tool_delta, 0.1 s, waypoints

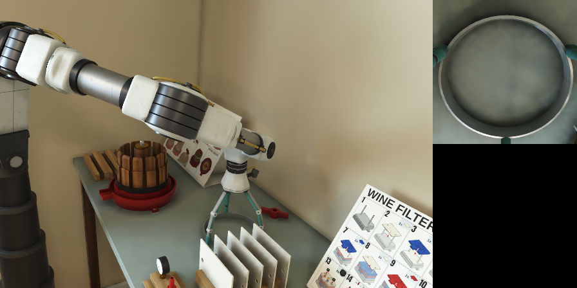R 84 660 954, 0 100 -1, 19 -1 -98, 168, tips 0 -89 200, 78 46 199, -79 48 199. Base. Camera 674, 2 37 93, 100 -6 0

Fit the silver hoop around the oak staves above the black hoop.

R500499489500500500486t500519504i473483506m527482506 B500500500
